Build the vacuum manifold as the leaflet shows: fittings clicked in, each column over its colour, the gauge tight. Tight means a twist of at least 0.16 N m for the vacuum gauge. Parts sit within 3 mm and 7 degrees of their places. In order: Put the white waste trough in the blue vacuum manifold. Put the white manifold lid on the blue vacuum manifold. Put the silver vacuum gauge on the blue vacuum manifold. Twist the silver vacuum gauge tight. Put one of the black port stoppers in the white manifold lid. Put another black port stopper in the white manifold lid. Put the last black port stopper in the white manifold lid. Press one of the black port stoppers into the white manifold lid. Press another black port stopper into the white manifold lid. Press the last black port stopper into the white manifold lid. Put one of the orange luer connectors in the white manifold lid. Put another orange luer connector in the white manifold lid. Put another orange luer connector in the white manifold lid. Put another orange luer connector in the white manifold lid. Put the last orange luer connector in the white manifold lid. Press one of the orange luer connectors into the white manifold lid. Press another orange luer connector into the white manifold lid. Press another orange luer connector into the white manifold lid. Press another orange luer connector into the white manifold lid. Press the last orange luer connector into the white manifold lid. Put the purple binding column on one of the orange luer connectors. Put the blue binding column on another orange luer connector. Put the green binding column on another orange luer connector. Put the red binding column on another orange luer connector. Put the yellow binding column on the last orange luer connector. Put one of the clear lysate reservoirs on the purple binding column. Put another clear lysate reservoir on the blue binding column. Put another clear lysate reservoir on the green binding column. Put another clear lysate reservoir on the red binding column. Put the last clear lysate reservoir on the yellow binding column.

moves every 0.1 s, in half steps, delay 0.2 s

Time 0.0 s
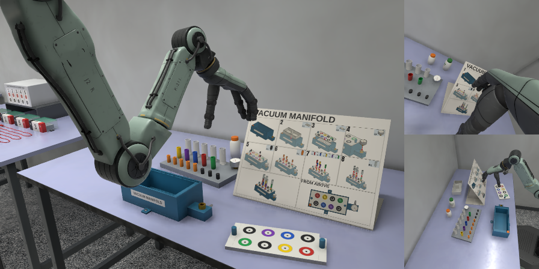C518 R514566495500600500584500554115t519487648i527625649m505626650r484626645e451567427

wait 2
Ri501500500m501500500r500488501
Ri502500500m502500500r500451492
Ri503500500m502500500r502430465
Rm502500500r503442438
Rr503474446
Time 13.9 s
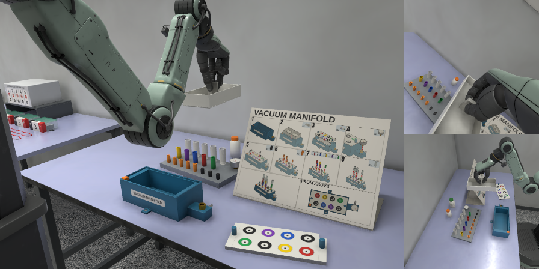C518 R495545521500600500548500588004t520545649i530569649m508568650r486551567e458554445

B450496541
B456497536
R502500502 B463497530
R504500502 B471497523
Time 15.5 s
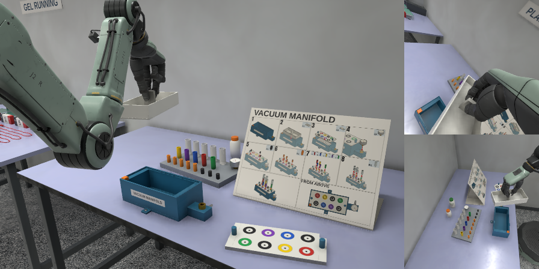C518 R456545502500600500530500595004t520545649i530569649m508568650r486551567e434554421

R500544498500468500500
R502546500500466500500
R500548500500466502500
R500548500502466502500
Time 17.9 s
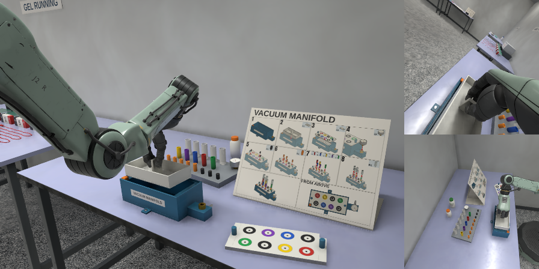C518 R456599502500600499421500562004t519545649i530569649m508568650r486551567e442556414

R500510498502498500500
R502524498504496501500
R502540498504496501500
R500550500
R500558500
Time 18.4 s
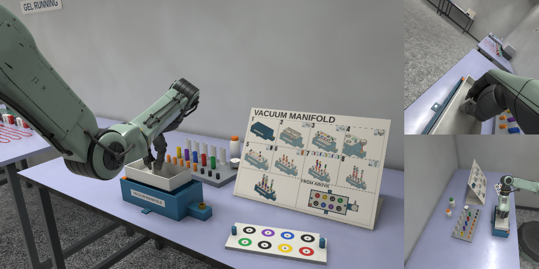C518 R457603502500600501420499560004t519545649i530568649m508568650r486551567e442557413

R500558500i499491497m499490496
R498552500
R498560498t503528489i499491497m499489495
R500560498
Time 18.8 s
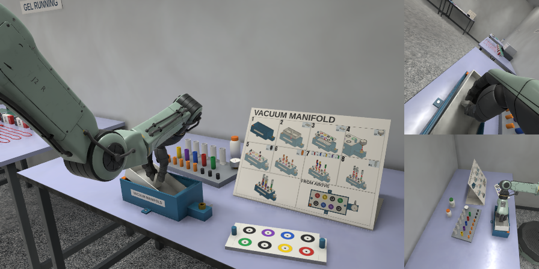C518 R457611502498600502420497560006t519542649i530567648m508568649r486551567e442557413

R501552496
R499538496
R499534494
hold
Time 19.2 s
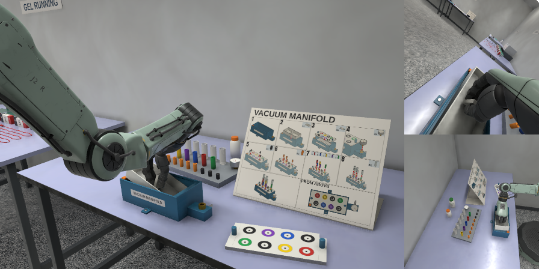C518 R456617502498600504420496560005t520544649i531568649m508569649r486551567e442557413

hold
R501522494
R501508494
R498484498
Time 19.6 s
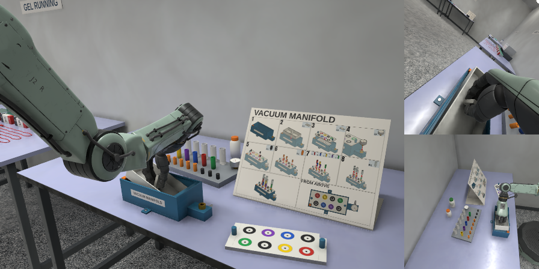C518 R456617502498600504420496560005t520544649i531568649m508569649r486551567e442557412

R496452499496498497500
R496440499
R496440501
R496448501
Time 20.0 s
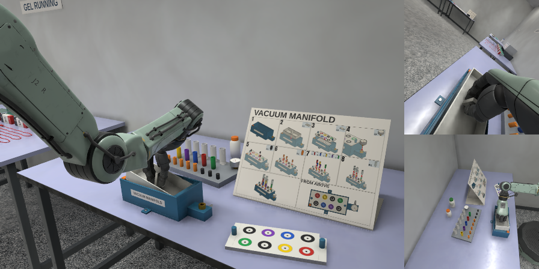C518 R457611501499600502420498559004t520544649i531568649m508568650r486551567e442557412

R500458502
R502470500
R500480500
R500490500
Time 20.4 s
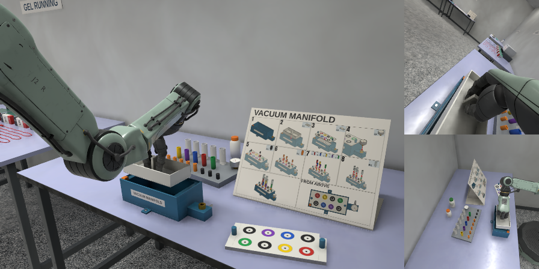C518 R456601502499600502419498559004t520546648i531569649m508569650r486551567e442556413

hold
Rt503524491i497488496m499486494
hold
R500500498
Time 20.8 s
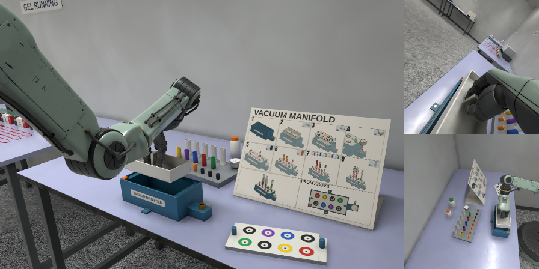C518 R456599502499600501419498559004t520546648i531569649m508569650r486551567e442556413

R505508497500502498500
R507518495501504496500
R505534495503504494500
R502548498503504494500
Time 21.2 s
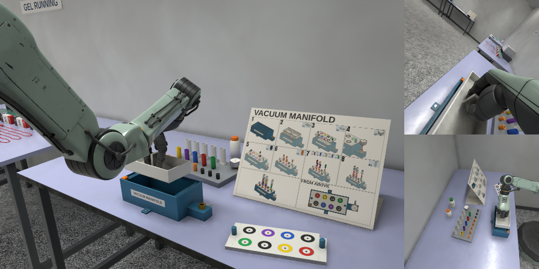C518 R457601501500600501420499560004t520546648i530569650m507568651r486551567e442557412

R500556498
R500554500
R500560498t502525490i499489495m500488494
R500578498
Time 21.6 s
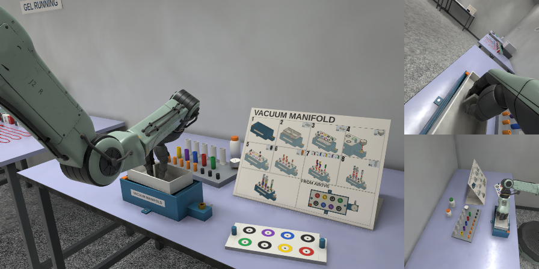C518 R458610501503600503421500562004t520545648i530569650m507567650r486551567e441558411

R498596498
R504510513498500500500
R504510513
R504510515502500502500
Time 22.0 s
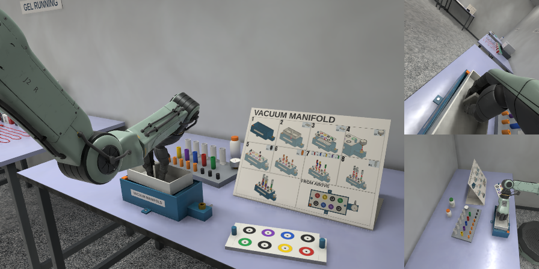C518 R458610501504600504421500562004t521546648i531569649m508568649r486551567e441558411

hold
Ri498492497m499490496
hold
hold
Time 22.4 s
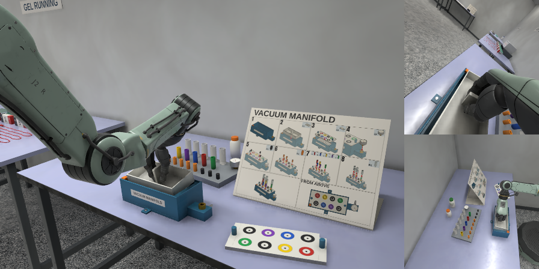C518 R458611502503600504421500561004t522544649i530568649m508568649r486551567e441558411

hold
hold
hold
hold
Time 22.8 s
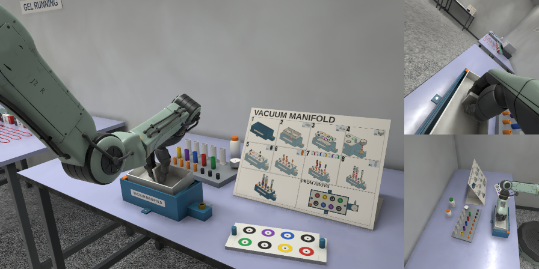C518 R458612503503600504421500561004t521545649i530568649m507568650r486551567e441558411

hold
hold
R500498498497500504500
R501498496495500505500
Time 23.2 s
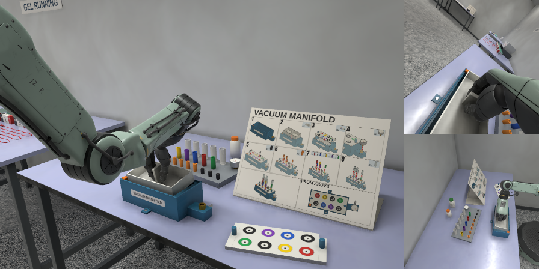C518 R459612503503600504421500561004t521545649i530568649m507568650r486551567e441558411

R501498496493500507500t500526489
R499498496493500507500
R500498498495500505500
hold
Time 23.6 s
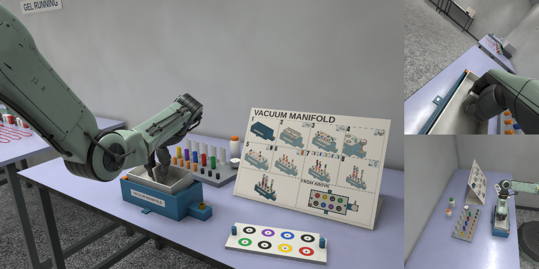C518 R458611502498600500421499561004t521545649i530568649m507568650r486551567e443556413

R498502500
R498506500
R500510500
R500512500
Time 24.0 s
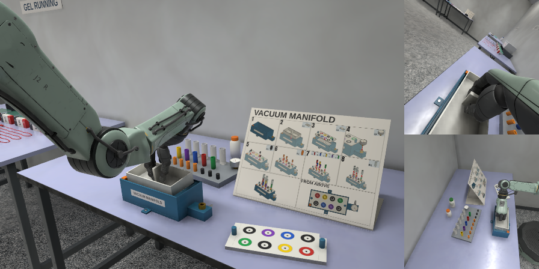C518 R458611502497600499421498561004t521545648i530568649m507568650r486551567e444556414

R500510500
R500510500
hold
Rt499526490
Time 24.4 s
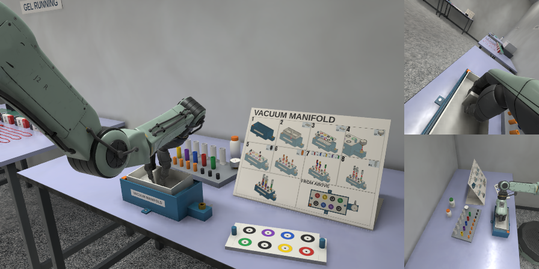C518 R458614502497600499421498561004t521545648i530568649m507568650r486551567e444556414

hold
hold
R500510500
R500520500500498500500
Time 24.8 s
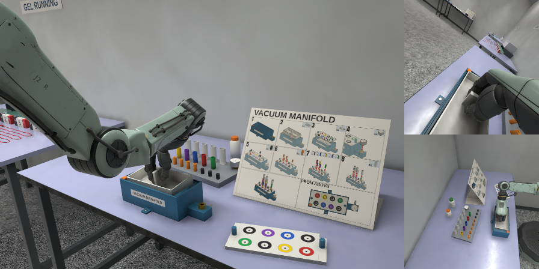C518 R458615502497600499421498561004t521545649i530569649m507568650r486551567e444556414

R500524500
R500526500
R500528500
R502526500
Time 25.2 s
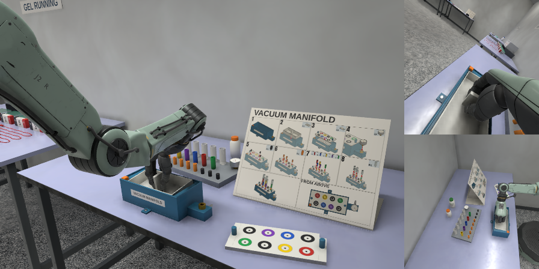C518 R458620502497600499420498561004t521545649i530569649m507568650r486551567e444555414

R502522500500498500500
R500518500
R500512500
R500510500t498526489
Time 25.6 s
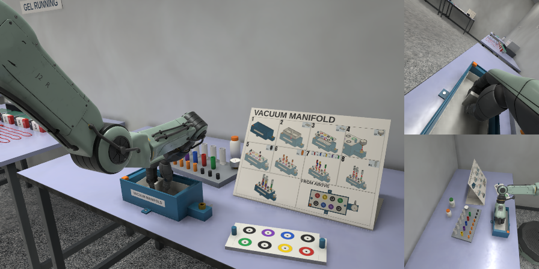C518 R458625502497600498420498560004t521545649i530569649m507568650r486551567e445554416

R500508500
R500508500
hold
hold
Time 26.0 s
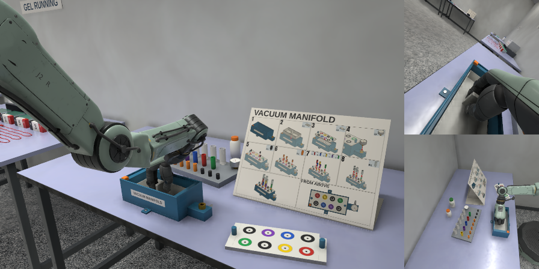C518 R459627502497600499420498560004t520546649i530569649m507569650r486551567e445554416

R500506498
R499504496
hold
hold
hold
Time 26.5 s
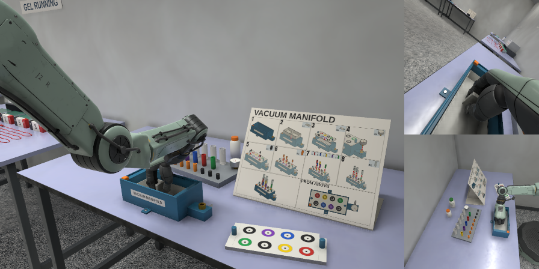C518 R458627502497600499420498560004t520546648i530569649m507569650r486551567e445554416

Rt499513495i500495498m500494497
Rt501500500i500499500m500499500
Rt500499500i500501500m500501500
hold
R498502498t499500500i500501500m500501500
Rt500499500i500501500m500501500
R500500498t500495500i500505500m500505500r500500501
R500496498t499489499i500509500m500510499r500498506
R500478500t499484499i500512500m500512499r500497508
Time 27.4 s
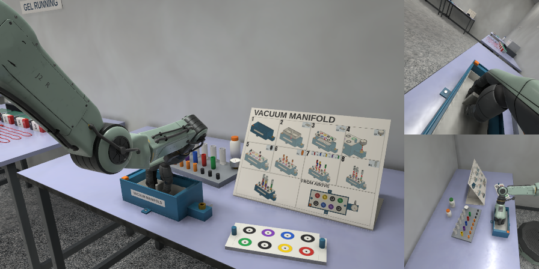C518 R458627501497600499420498560009t520543649i530572649m507571650r486551567e445554415

R500456500t499487500i500512501m501510500r500497508
R503432494t500490500i500512500m501509500r500499506
R506420485500504502500t500491500i500511500m500509500r500500504
R510438469500516502500t500490500i500511500m500510500r500501503
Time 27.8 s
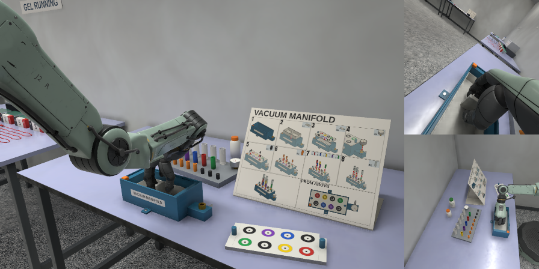C518 R458620501497600499420498560039t519527648i530586650m508584650r487548576e444556414

R516464458500530500500t500489500i500511500m500511500
R517478450500536500500t500489500i500511500m500511500r500500501
R517482448498538502500t500489500i500511500m500511500
R519486448498538502500t500489500i500511500m500511500
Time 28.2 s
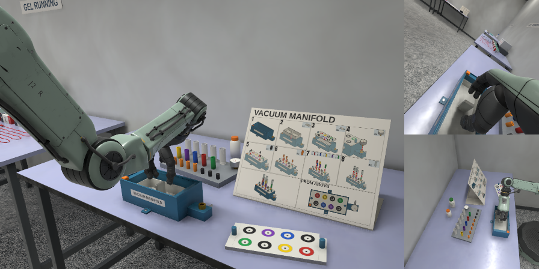C518 R461608495497600500428498569061t519517648i530598650m508595650r487549579e442560406

R521488448500538500500t500489500i500511500m500511500
R519490448500536500500t500489500i500511500m500511500
R519490448498536500500t500489500i500506501m500510500
R519490448498536500500t500489500i500508499m500510500
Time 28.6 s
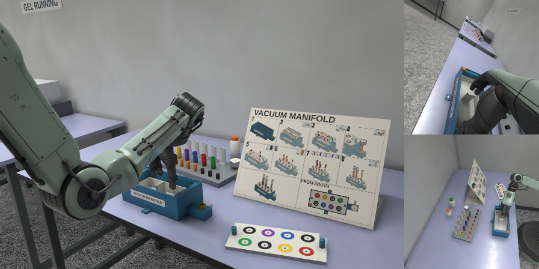C518 R465604482496600501454497589093t519501648i530615650m508612650r487548580e434568389

R519490448500536500500t501491499m500509500
R519492448500538500500
R519494448498538500500
R520494446498536500500
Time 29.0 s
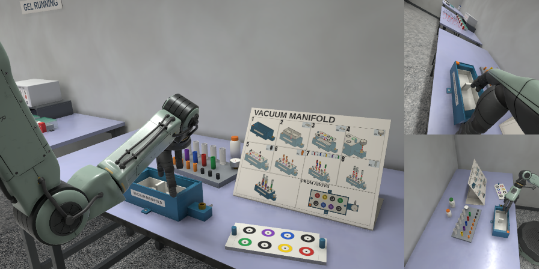C518 R469602472496600502477497597115t519489648i530624649m508623650r487548580e429571381

R519492448498536500500
R519492448498536498500
R519492448500536498500
R520494446500536500500
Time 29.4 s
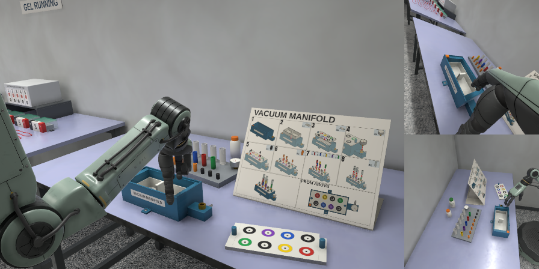C518 R474600459497600503509498600115t520487647i530625649m508626650r487548580e419573369

R517494448498536500500
R519492448498536500500
R519492448498536500500
R519494448498538500500
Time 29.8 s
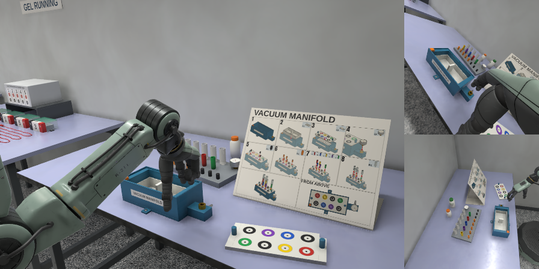C518 R478598447498600504537497593115t520487647i530625649m508626650r487548580e412573362

R519494448500538500500
R519492448500536500500
R519492448498536500500
R519494448498536498500
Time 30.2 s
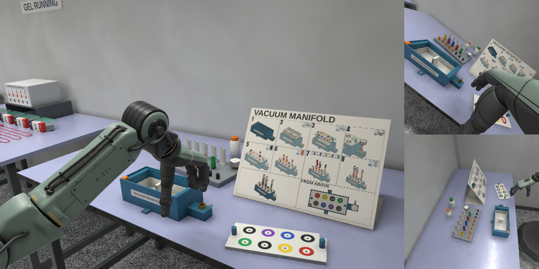C518 R483597436498600505562498578115t520487647i530625649m508626650r487548580e405573357

R519494448498536498500
R519494448498536500500
R517494448498538500500
R519494448498538500500
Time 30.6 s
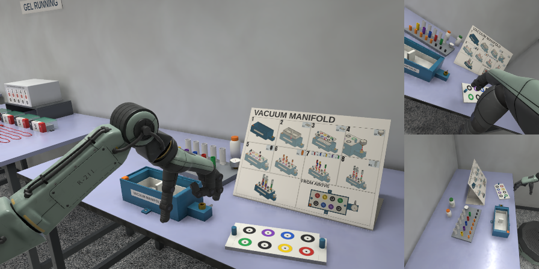C518 R487595424500600505581497558115t520487647i530625649m508626650r487548580e400572355

R519494448498536500500
R519496448498536500500
R519498448498536500500
R519498448498536500500
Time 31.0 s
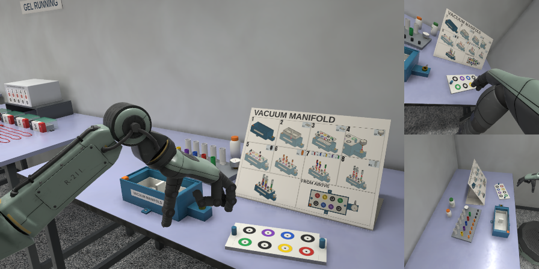C518 R492594412501600504595498532115t520487647i530625649m508626650r487548580e397571354

R519498448498536500500
R519504454498530500500
R515510462498522500500
R507508477498512500500
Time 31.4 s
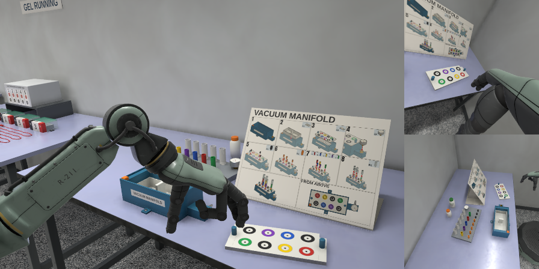C518 R496593401502600504600498506115t520487647i530625649m508626650r487548580e395571354

hold
R500500500
hold
hold
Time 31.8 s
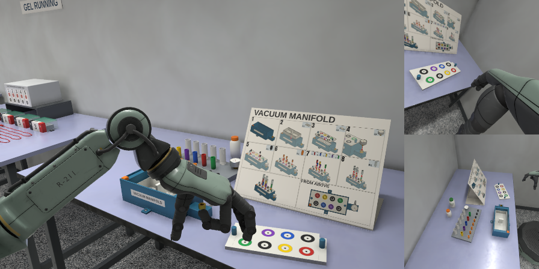C518 R497595396502600503600498498115t520487647i530625649m508626650r487548580e395571355

B503500504
B509500513
B516500523
R499502506500500500500 B523501533
B530501542
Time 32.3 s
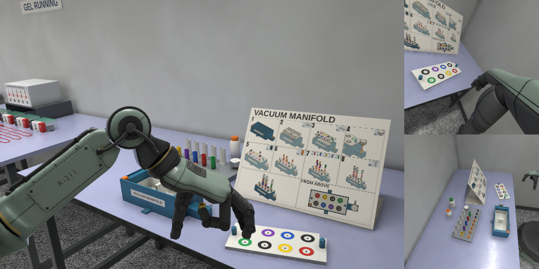C518 R497595400502600503600498500115t520487647i530625649m508626650r487548580e395571358

R499500504 B535501548
B538502553
B541502559
B544503561
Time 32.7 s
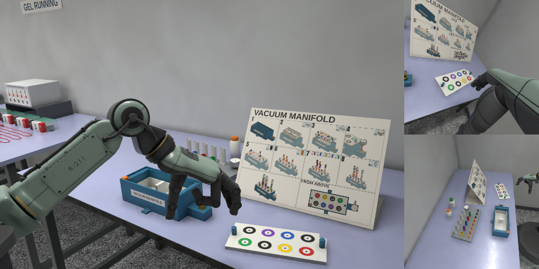C518 R491595426502600504599498514115t520487647i530625649m508626650r487548580e396571370

B546503563
B546503562
B545503560
B542502557
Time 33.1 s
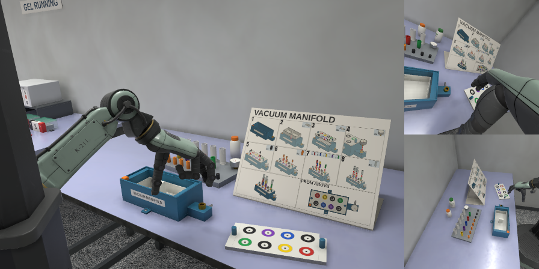C518 R478595455501600504595498530115t520487647i530625649m508626650r487548580e395571382

B538502552
B534502548
B529502541
B523501531
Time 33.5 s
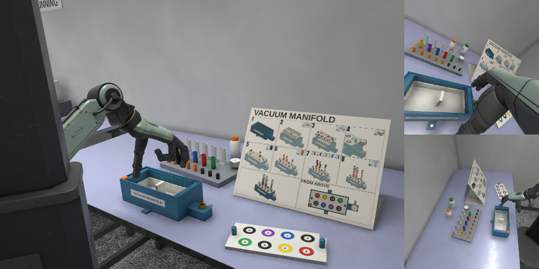C518 R457595487500600504588498548115t520487647i530625649m508626650r487548580e389571401

B517501521
B510501513
R503498497
hold
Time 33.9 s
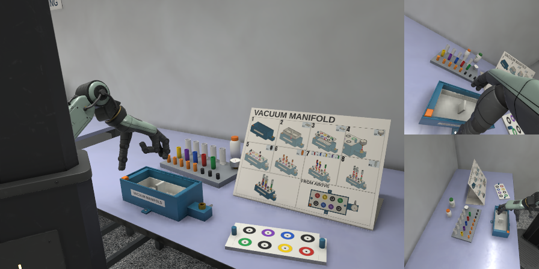C518 R446595500500600504583498556115t520487647i530625649m508626650r487548580e387571407

R503500497
hold
hold
R499500501
